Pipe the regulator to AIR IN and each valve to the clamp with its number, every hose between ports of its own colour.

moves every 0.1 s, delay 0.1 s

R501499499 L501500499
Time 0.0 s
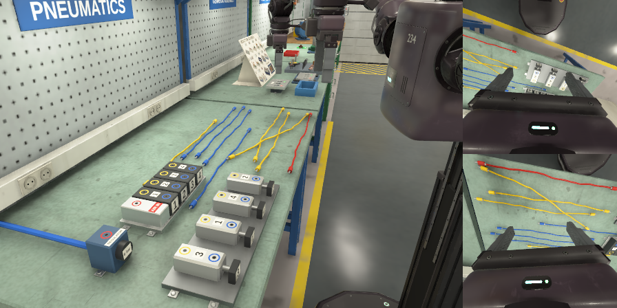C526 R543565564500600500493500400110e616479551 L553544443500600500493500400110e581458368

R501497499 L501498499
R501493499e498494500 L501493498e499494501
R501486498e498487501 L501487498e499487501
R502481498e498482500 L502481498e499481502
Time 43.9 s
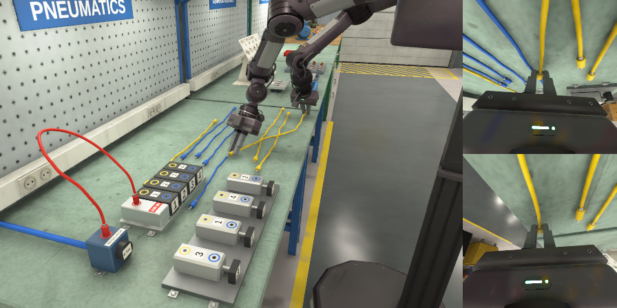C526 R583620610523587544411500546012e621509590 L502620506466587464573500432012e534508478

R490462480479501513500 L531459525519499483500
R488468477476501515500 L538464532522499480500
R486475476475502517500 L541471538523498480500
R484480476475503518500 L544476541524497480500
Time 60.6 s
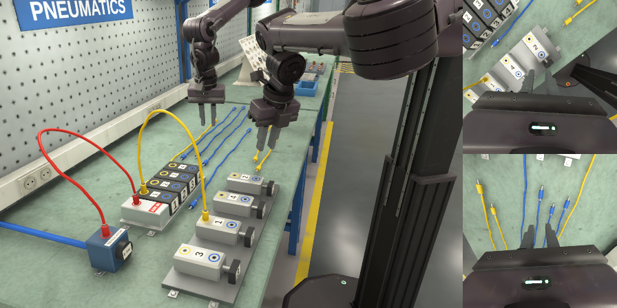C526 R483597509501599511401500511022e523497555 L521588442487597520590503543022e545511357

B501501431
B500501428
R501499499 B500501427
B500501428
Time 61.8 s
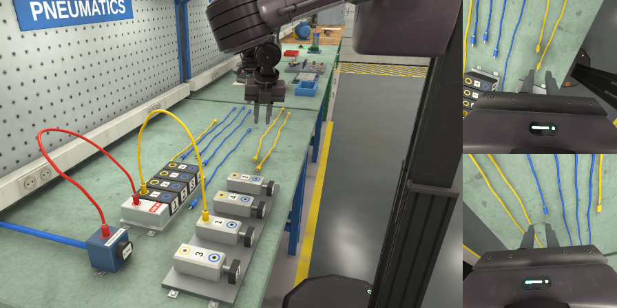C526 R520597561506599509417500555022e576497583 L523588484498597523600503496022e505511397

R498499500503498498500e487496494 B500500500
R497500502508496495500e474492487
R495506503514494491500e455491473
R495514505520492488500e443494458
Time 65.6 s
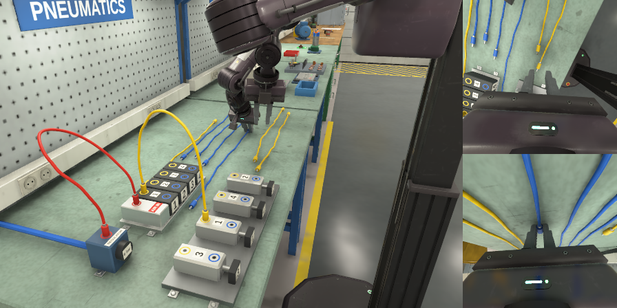C526 R517625564521581555407500536012e545512547 L523588484498597524600503496022e505511397

R502491500
R502494499
R501497499
hold
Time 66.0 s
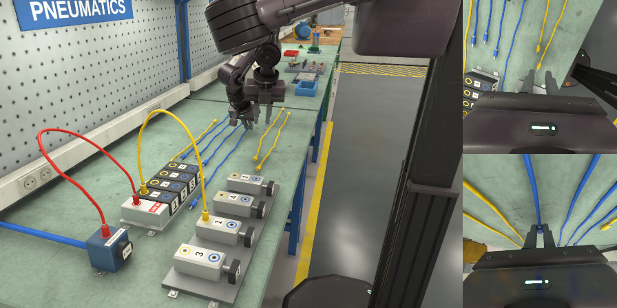C526 R517623565521581555407500536012e545510548 L523588484498597524600503496022e505511397

hold
B500499500
B500493500
B500482500
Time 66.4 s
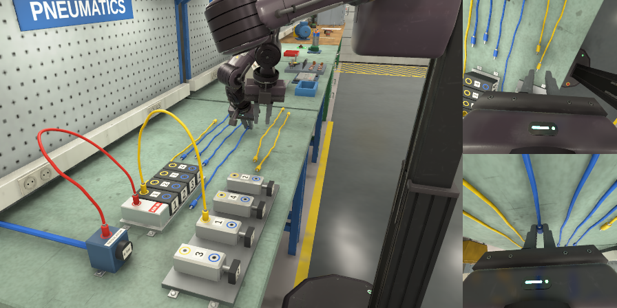C526 R517623565521581555407500536012e546510549 L523588484498597524600503496022e505511398

B500469500
B500459499
B500451499
B500447499
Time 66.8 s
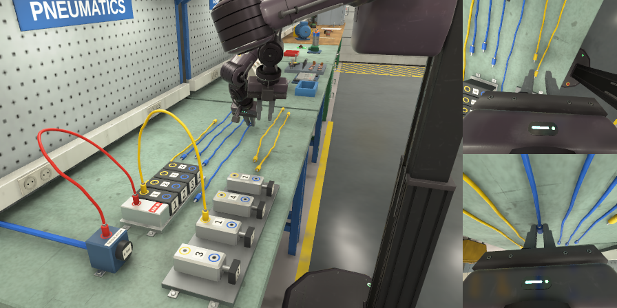C526 R522622578521581555407500536012e551510566 L527588498498597524600503496022e510511415

B500448499
B500451499
B500458500
B500467500
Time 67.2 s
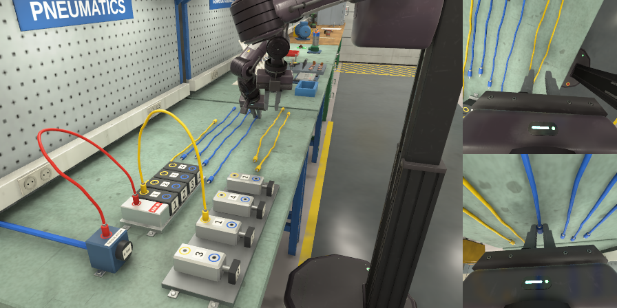C526 R529623602521581554407500536012e558510586 L535588521498597523600503496022e517511436

B500479499
B500491499
hold
hold
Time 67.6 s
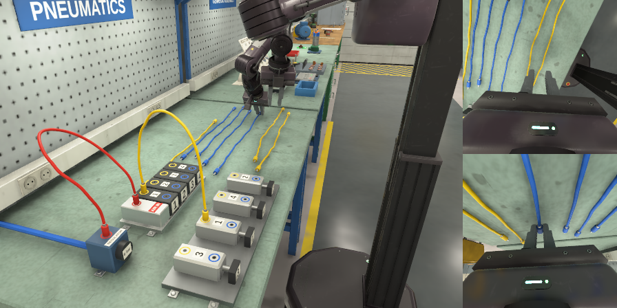C526 R532623609521581554407500536012e560510592 L537588529498597523600503496022e519511441

B500500500
hold
hold
hold
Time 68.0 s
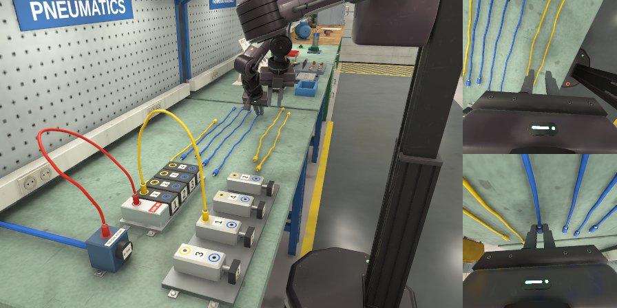C526 R531622608521581555407500536012e560510592 L537588527498597524600503496022e519511441

hold
hold
hold
hold
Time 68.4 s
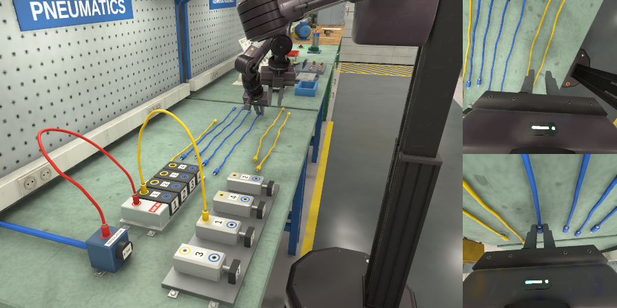C526 R532623609521581555407500536012e560510592 L537588528498597523600503496022e519511442

hold
hold
L494502493495500501500e496491506
L484506484489501501500e492480513
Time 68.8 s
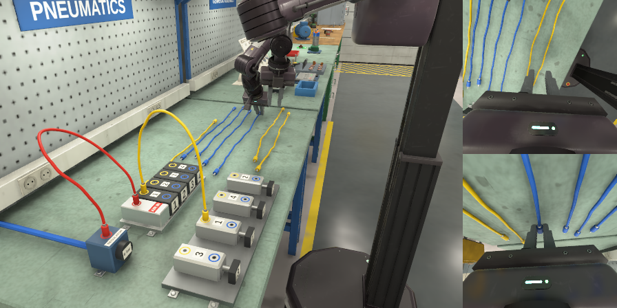C526 R532623609521581555407500536012e560510592 L537588528498597523600503496022e518510443

L471512473483502502500e490469520
L460516461479503503500e490458523
L453517454479504504500e493457522
L450517450479505504500e497473518
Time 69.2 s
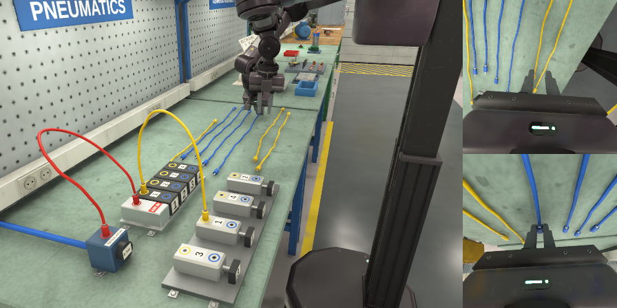C526 R532623609521581555407500536012e560510592 L522594514495600496599505491022e514493451

L450516448478507504500
L451515447477508503500
L454516450476508503500
L460518455476508503500
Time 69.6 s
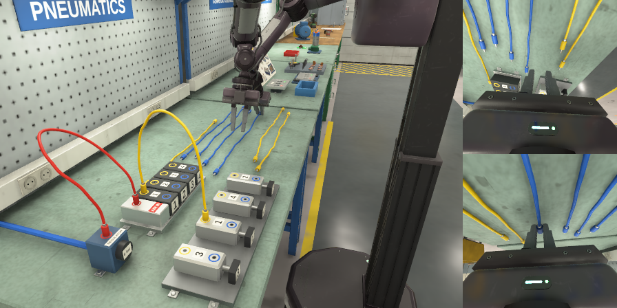C526 R532623608521581555407500536012e560510592 L499601491488592464598504479022e514493460

L472517469482506502500
L485515483489504501500
L496509493
hold
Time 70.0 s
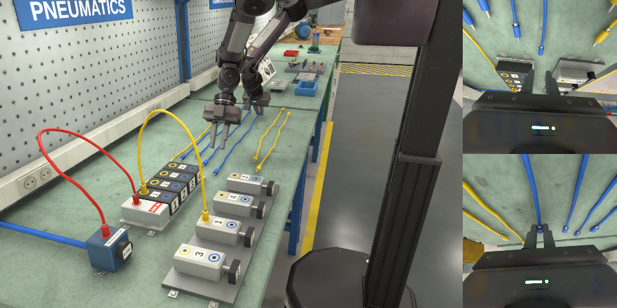C526 R532623609521581555407500536012e560510592 L488608479483581444596500471022e516500468

L502500499
hold
hold
hold
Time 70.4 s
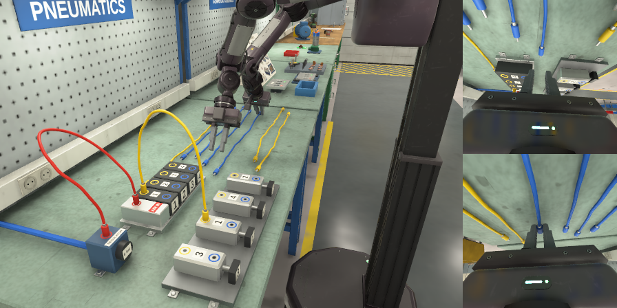C526 R532623609521581555407500536012e560510592 L488609479483581444596500471022e516500468

L502499499
hold
L502499499
hold
hold
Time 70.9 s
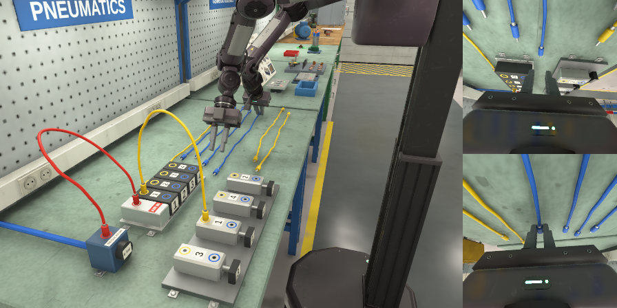C526 R532623609521581555407500536012e560510592 L489609479483581444596500471022e516500468

L501507497499500500500
L500515496
L500524497
L500529497
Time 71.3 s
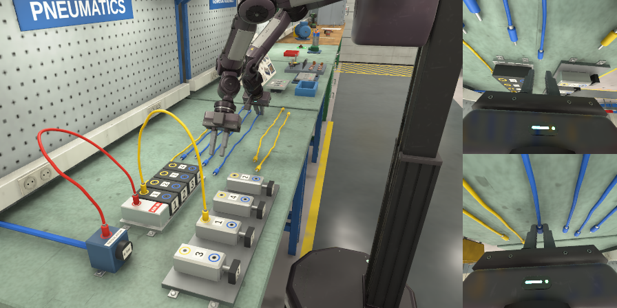C526 R532623609521581555407500536012e560510592 L488615478483581444596500471022e518505470

L501526498
L501519499500500501500
L501514499
L502511498e507515502
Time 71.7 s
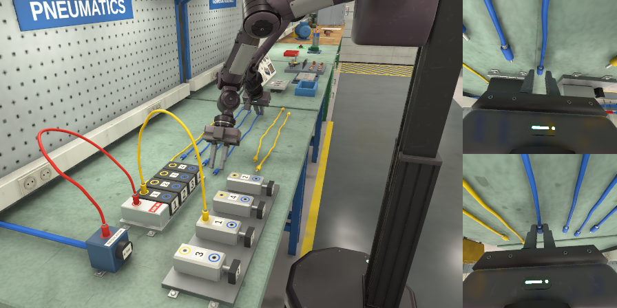C526 R532623609521581555407500536012e560510592 L488625477483581443596500471022e521513474

Le504511501
L501501499
L501501499500500500478
hold
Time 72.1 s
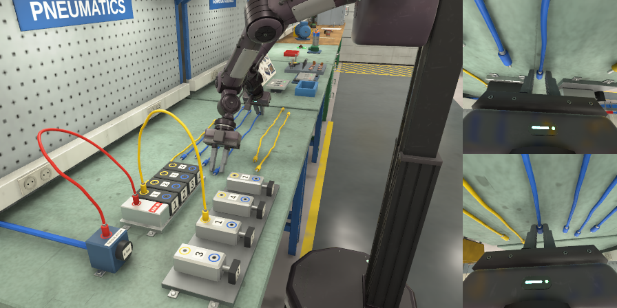C526 R532623609521581555407500536012e560511592 L488626477483580443596500471022e522515473

hold
hold
hold
hold
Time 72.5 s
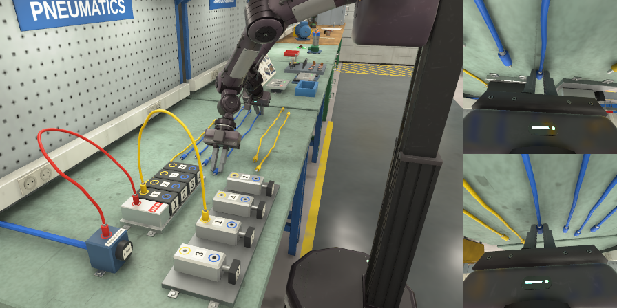C526 R532623609521581555407500536012e560511592 L488626477483580443596500471012e522515474

hold
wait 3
R500491497498500501500 L502493500503500499500
R499482494494500503500 L503484504506500498500
R497472489488500505500 L506470512512500496500
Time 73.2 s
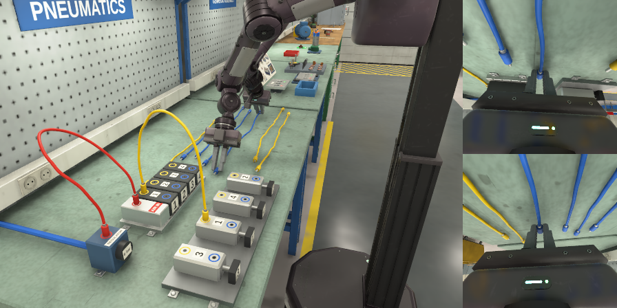C526 R531619608519584551407500536012e561506597 L488623478484583447596500471012e519511470

R495466482481501508500 L511461521519500494500
R493466476476501511500 L515460530524499493500
R491472472474501513500 L519465536527499492500
R489479469473501513500 L522471541528499492500
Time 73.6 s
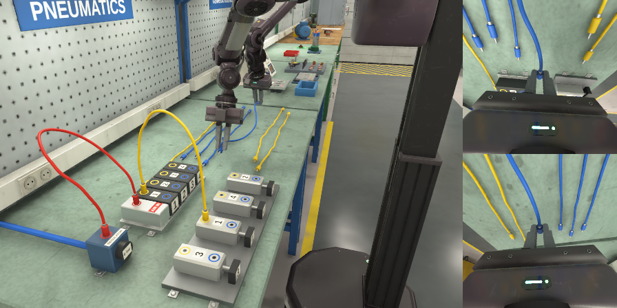C526 R528605598506598521407498537012e573493616 L494607491492597478596501471012e514495449

R488484468473501513500 L522477544528499493500
R487487467473502514500 L524480546528498493500
R486490466472503514500 L526483548528498493500
R485491466473504514500 L529484550528497494500
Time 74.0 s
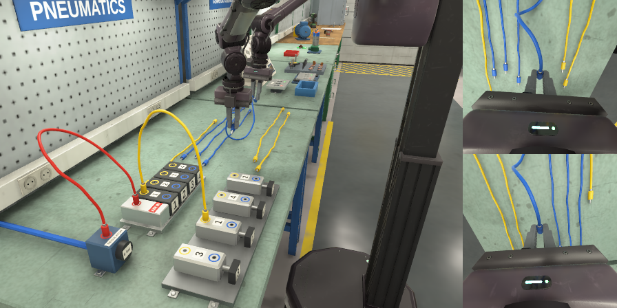C526 R522599583486597480409496542012e589493627 L504598511502598519597503475012e517495433

R485492466473505514500 L533485551529495494500
R484493468473507514500 L536487550529493495500
R483494473474509513500 L537489546528491495500
R485496484478511511500 L536494536526490496500
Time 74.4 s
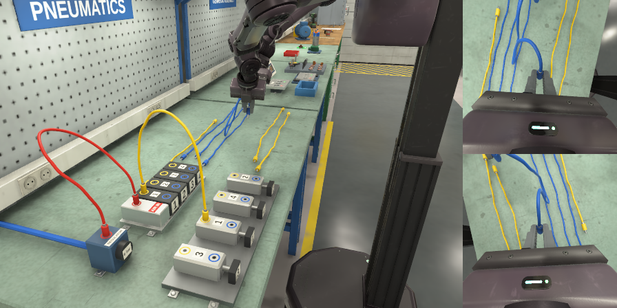C526 R514596570465577447415497552012e599501630 L519592533505581558599504486012e522504424

R488498495482511508500 L532499524523488497500
R492500502488509504500 L523503510516489498500
R496501506493507501500 L514504500509492499500
R499501504 L507503498505496499500
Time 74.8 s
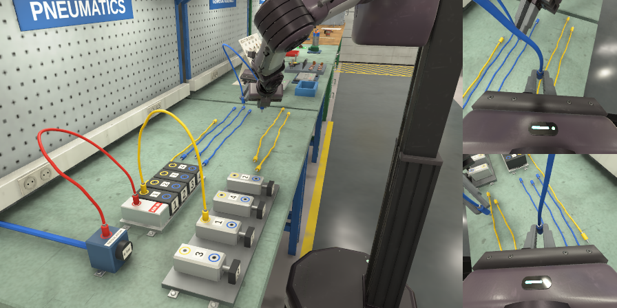C526 R510595570452563439423503564012e604506630 L529593540496564576600503502012e528514418

hold
hold
L501500499
hold
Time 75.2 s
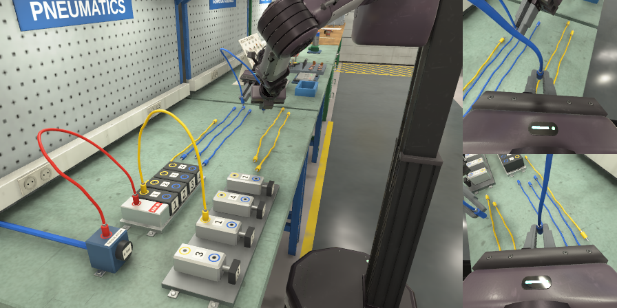C526 R510596570451562439423503564012e604506630 L529593540496563578600502504012e529515418

hold
hold
hold
hold
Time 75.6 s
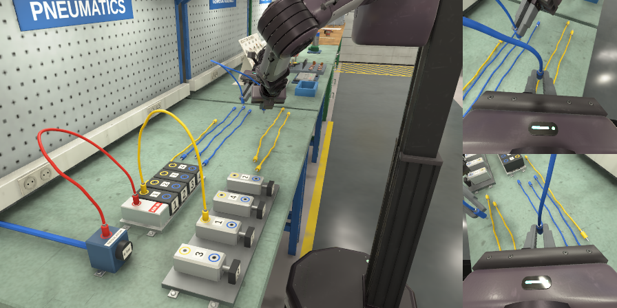C526 R510596570451562439423503564012e604506630 L529593540496563578600502503012e529515418

hold
hold
hold
hold
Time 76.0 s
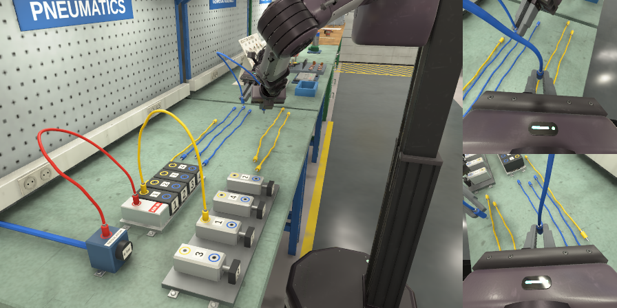C526 R510596570451563439423503564012e604506630 L529593540496563578600502503012e529515418

hold
hold
hold
hold
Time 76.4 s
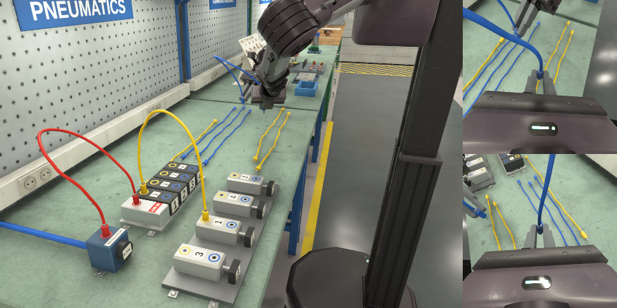C526 R510596570451563439423503564012e604506630 L529593540496563578600502503012e529515418

hold
B500500501
B501504508
B503511520
B505519534
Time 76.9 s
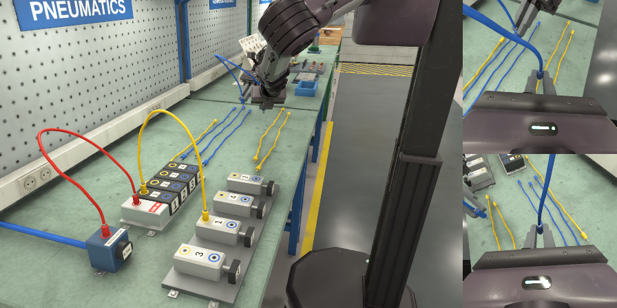C526 R509596568452562438422503563012e599506628 L528593538494563577600503505012e530515413

L498500494 B507527546
B508533556
B509537563
B509540569
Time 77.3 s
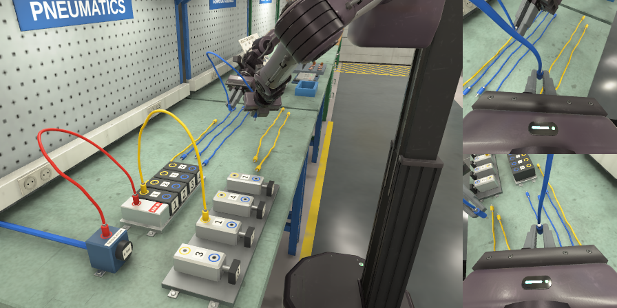C526 R493596538462562432414503550012e571507610 L517593511483563576598502520012e539515386

B509542572
B509542573
B508540571
B508538567
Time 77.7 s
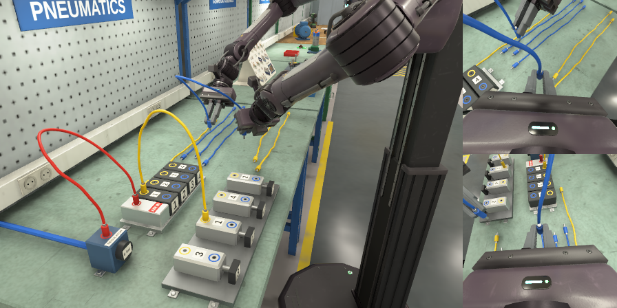C526 R479596492478563425405503530012e540506579 L509593471467563570591502541012e558515354

B508534561
B507529551
B505523540
L501499503499500500500 B504516528
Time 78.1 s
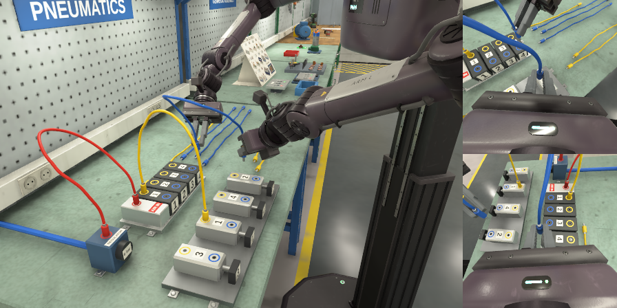C526 R476596453492563423401503513012e522506553 L509593438455563563582502557012e576515334

B503508515
hold
hold
R500500502499500500500
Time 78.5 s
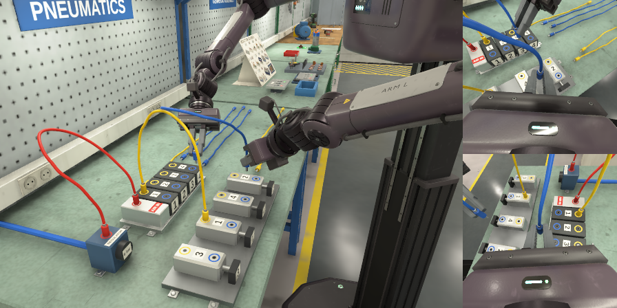C526 R476596445495563422400503509012e519506549 L510593431452563561580502560012e578515331

R501499499
hold
hold
hold
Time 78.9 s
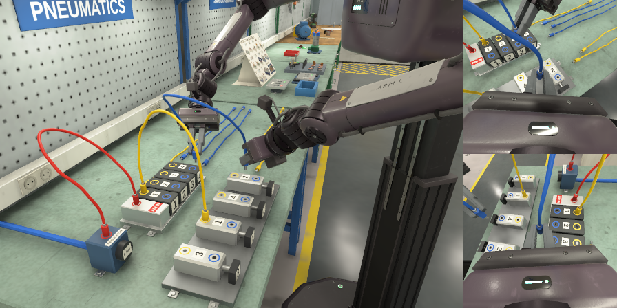C526 R476596446495562422400503509012e519507548 L509593432453563561580502560012e578515331

hold
hold
hold
hold
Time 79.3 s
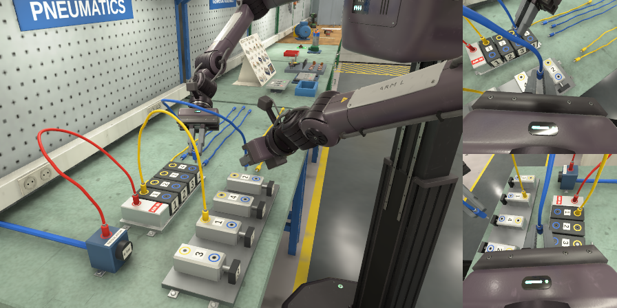C526 R476596446495562422400503509012e519507548 L509593431453563561580502560012e578515331

hold
hold
hold
hold
